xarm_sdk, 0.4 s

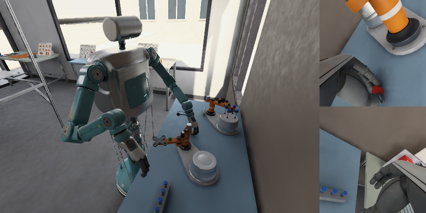R 450 -395 314, 0 0 -100, 98 -20 0, 59, tips 15 10 124, 21 84 125, 4 84 126. L 434 232 19, 0 0 -100, -91 42 0, 17, tips 15 -28 125, 21 -60 126, 4 -60 126. Base. Camera 761 -677 852, -49 70 -53, 83 56 -3
right.set_servo_cartesian([450.0, -394.7, 314.3, 179.8, 0.0, 78.2])
right.set_gripper_position(523)
right.move_thumb(14.8, 9.6, 124.3)
right.move_index(20.9, 83.5, 125.2)
right.move_middle(3.6, 83.8, 125.6)
left.set_servo_cartesian([434.2, 232.4, 19.2, 180.0, 0.1, -114.6])
left.set_gripper_position(149)
left.move_thumb(15.0, -28.0, 124.5)
left.move_index(21.2, -59.7, 125.8)
left.move_middle(4.1, -60.0, 125.8)
base.move(0.0, 0.0, 0.0)

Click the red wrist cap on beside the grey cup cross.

right.set_servo_cartesian([449.9, -394.5, 314.0, 179.8, 0.0, 78.2])
right.set_gripper_position(524)
right.move_thumb(14.8, 9.0, 124.3)
right.move_index(20.9, 83.2, 125.1)
right.move_middle(3.6, 83.9, 125.6)
left.set_servo_cartesian([434.2, 232.4, 21.3, 180.0, 0.1, -114.6])
left.set_gripper_position(0)
left.move_thumb(17.1, -51.2, 116.5)
left.move_index(20.3, -46.3, 119.6)
left.move_middle(4.1, -53.0, 121.7)
base.move(-0.2, 0.0, 0.0)
